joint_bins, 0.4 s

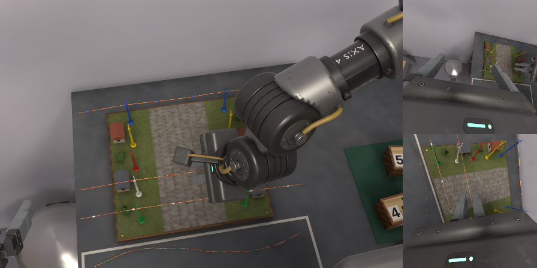R joints 75 -18 -110 89 -57 -40 -81, 402 185 947, 35 34 -87, 93 -5 36, 14. L joints 15 117 -80 143 26 -20 -101, 327 487 1125, 74 -8 -67, -10 -99 1, 110. Torso joints 888. Camera 101 256 1675, 45 -11 -88, -22 -98 1

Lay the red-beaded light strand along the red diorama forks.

120 127 126 113 140 129 110 32 128 129 129 129 128 128 129 255 127
